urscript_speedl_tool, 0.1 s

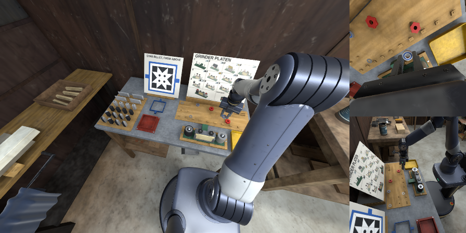R 310 579 427, 0 100 0, 88 0 -47, 26. Base. Camera 703, 0 81 59, 100 0 0

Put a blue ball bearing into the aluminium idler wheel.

speedl(in_tool([-0.211, 0.054, -0.046, 0.00, 0.00, 0.00]), a=5)
rq_move(204)
set_base([0.000, 0.000, 0.00])
